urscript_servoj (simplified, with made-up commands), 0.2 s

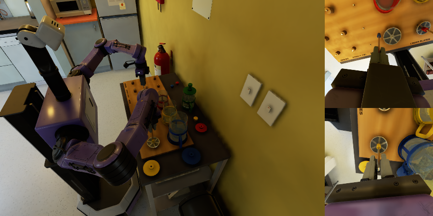R joints 130 44 63 121 87 94 -70, 405 -134 140, 0 0 -100, 95 32 0, 15. L joints 115 56 84 114 -30 -121 74, 438 202 188, 1 1 -100, -45 -89 -1, 5. Torso joints 665. Base. Camera 322 -675 818, 18 69 -70, 96 -29 -3
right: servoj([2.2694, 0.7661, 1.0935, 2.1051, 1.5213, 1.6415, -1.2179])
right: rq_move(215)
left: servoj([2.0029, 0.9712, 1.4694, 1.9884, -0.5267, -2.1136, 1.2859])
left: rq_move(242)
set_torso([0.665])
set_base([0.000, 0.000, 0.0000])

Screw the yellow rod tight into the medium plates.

right: servoj([2.2772, 0.7649, 1.0852, 2.1052, 1.5279, 1.6349, -1.8475])
left: servoj([2.0570, 0.9081, 1.4269, 2.0511, -0.5233, -2.0247, 1.5198])
left: rq_move(255)
set_base([0.000, 0.000, -0.0002])
